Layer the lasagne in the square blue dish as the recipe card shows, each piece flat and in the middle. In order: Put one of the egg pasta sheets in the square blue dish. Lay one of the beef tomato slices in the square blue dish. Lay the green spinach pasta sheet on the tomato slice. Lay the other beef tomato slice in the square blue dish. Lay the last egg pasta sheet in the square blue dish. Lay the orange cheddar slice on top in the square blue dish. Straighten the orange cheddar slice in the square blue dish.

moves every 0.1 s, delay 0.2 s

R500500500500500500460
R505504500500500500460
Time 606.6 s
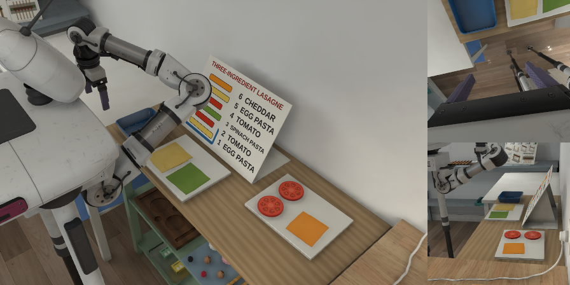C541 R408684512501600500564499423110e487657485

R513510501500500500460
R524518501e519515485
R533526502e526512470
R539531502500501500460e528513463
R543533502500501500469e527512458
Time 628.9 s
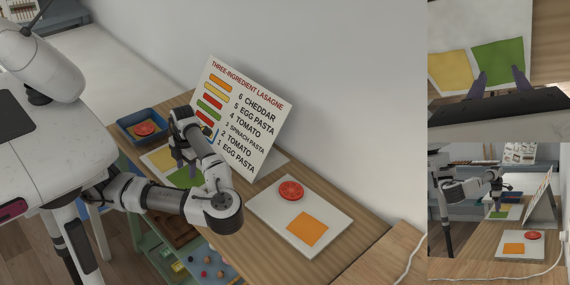C541 R477741487500600500569500427054e508686402

R500509500500500500486
R500506500
R501504500500500500490
R501505500500500500490
R500506500500500499490
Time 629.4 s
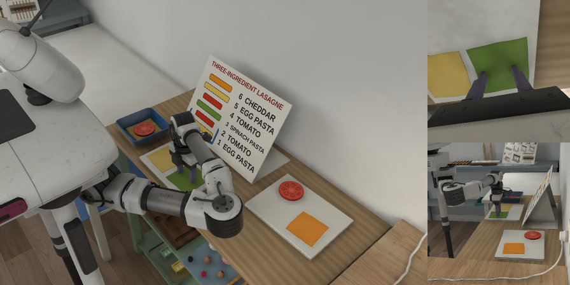C541 R476745487500600500569500428054e508689402

R500505500500500500490
R500505500500500500490
R500505500499500500490
R500506500499500500490
hold
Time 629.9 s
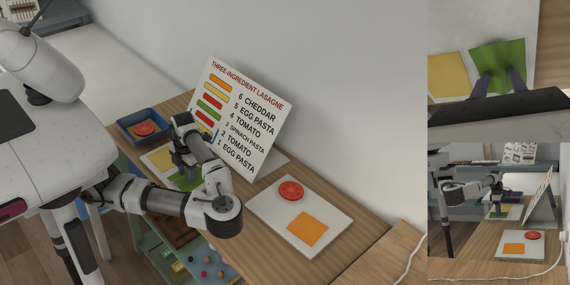C541 R477745487500600500569500428043e508689402

R500506499500500500490
R501506499500500500490
R500506499499500500490
R500506500499500500490
R500506500500500500490
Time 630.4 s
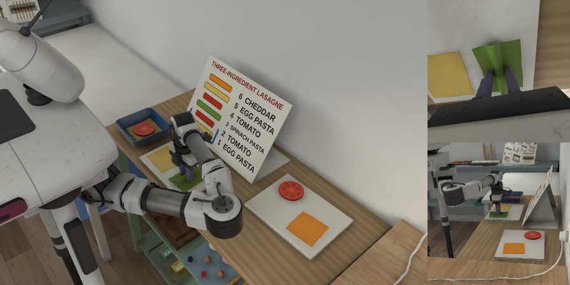C541 R477745487500600500569500428025e508689402

R501506499500501500491
R501506499500501500492
hold
hold
hold
hold
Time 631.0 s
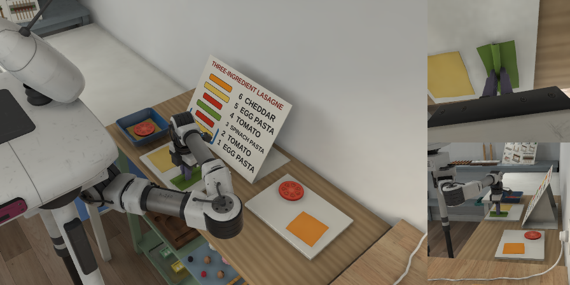C541 R477745487500600500569500427009e508689402

hold
R500500500
R500492500
R500478500500500500495
R499465501
R495458506
R490458513500501500500
R482469525
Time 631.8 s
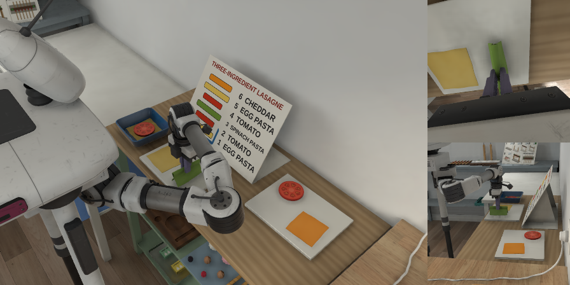C541 R476735487500600500569500427008e507685402

R475482536500502500500
R471493542
R470499543500502500500
R469500543
R469500543501502501500
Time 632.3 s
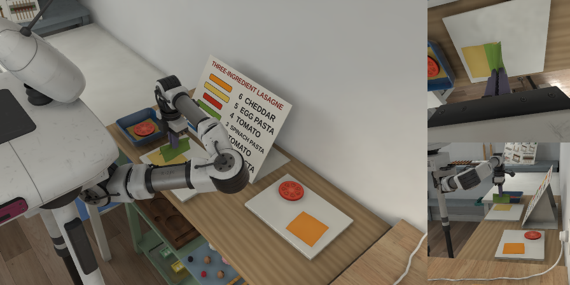C541 R465723503501600500567499426003e510673422

R470501543501502501500
R470501543
R470501543501501500500
R470500542501502500500
R472500540501502500500
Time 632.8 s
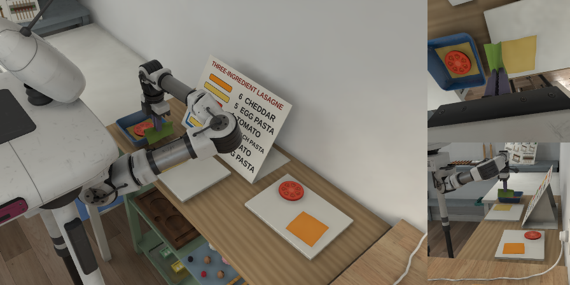C541 R449724526500600499565499424003e507668454

R474500537501502500500
R479501530
R485500522501501500500
R492500511
R498500504500501500500
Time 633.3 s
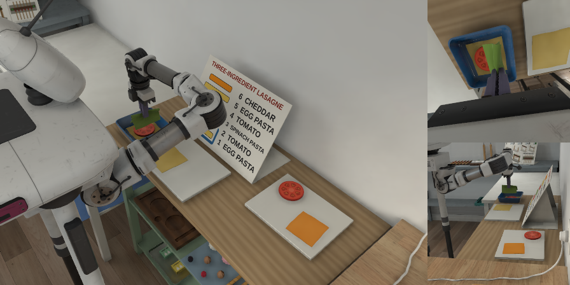C541 R435724544500600500562499422003e497666477

R500500500
hold
hold
hold
R499512501
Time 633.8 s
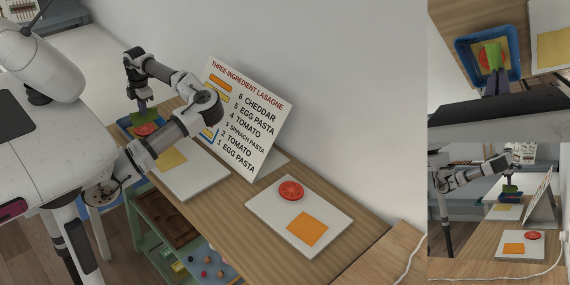C541 R434724546500600500561499421003e495666480

R497524503
R493525507
R491518511
R490515513
R491514513
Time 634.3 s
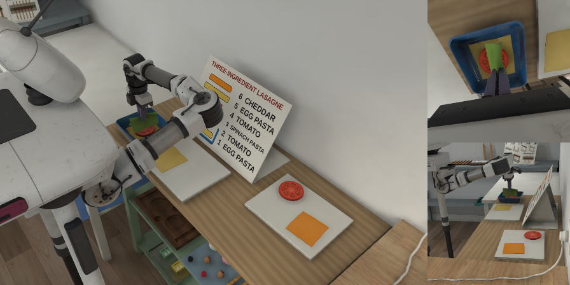C541 R432732548500600499561499421003e495670483

R492514512
R493513510
R497513504
R501512498
R505511494
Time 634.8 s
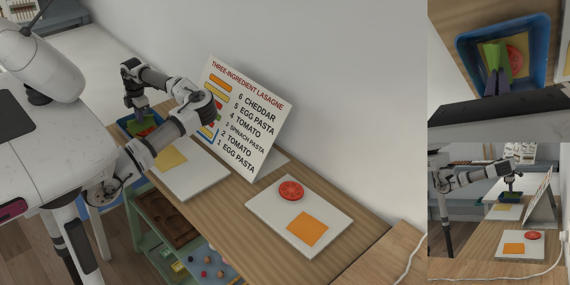C541 R428740554501600499561499421003e491674490

R505511494501500500539
R503509496
R501506498
hold
hold
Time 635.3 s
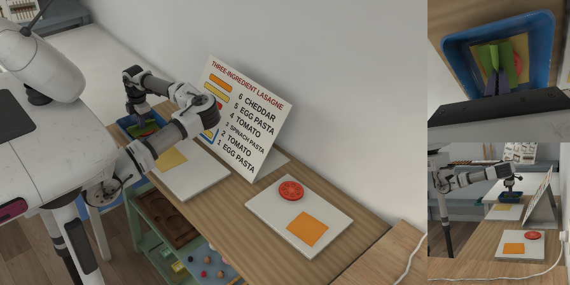C541 R429745552500600501561500421010e493676488

hold
hold
hold
hold
hold
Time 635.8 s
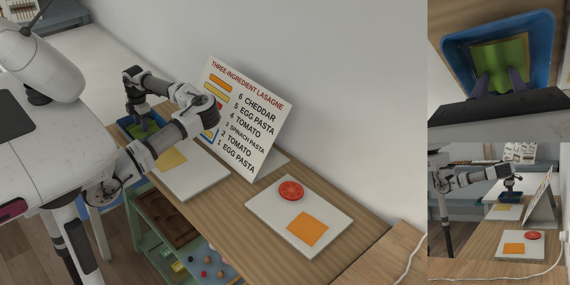C541 R429745552500600501561500421042e493676488

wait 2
R501495500
R500486500
R500472500
R502463497500501500540
R514465487499503500540
R527473477499506501540
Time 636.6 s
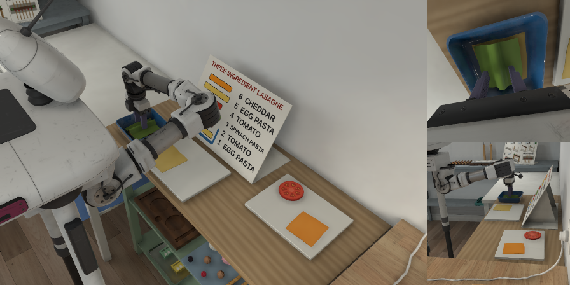C541 R429739552500600500561500421042e493673487

R537485469500507501540e522489457
R541494466500507500540
R542500464499507500528
R541501464499507500500
R542501464500507500500
